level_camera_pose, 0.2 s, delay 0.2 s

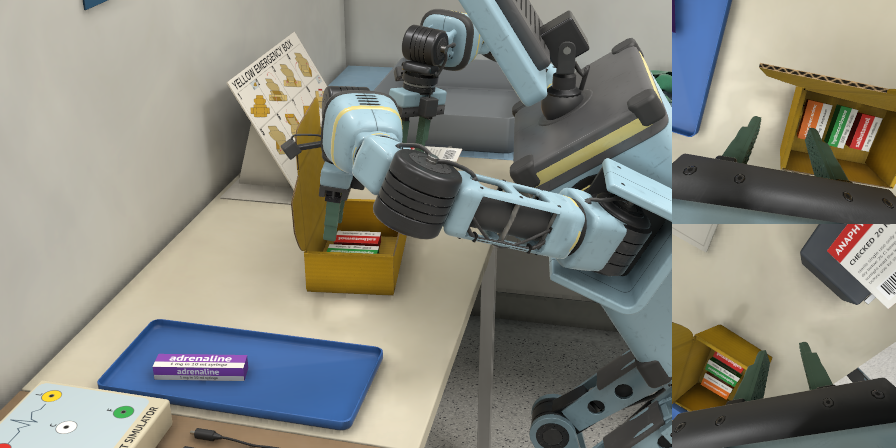R 120 695 1825, -15 99 -7, 80 16 58, 40. L -33 695 1482, -14 99 4, 15 -2 99, 58. Base. Camera 1690, -2 42 91, 100 4 0
R530674706485599493580516558040 L492674620486599504515498599058 B500500500

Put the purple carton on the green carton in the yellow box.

L478674597485599503514499599053
